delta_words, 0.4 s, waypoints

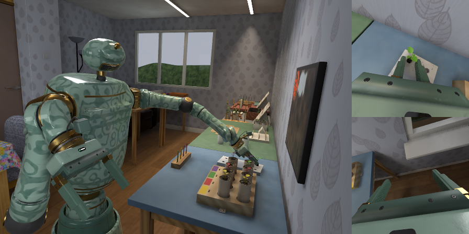R -132 260 411, 66 70 -26, -37 1 -93, 110. L 459 458 1125, 74 66 -15, -20 0 -98, 26. Base. Camera 502, 1 20 98, 100 -5 0

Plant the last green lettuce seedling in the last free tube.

R right 0 L right 9 down 7 near 1 B500500500
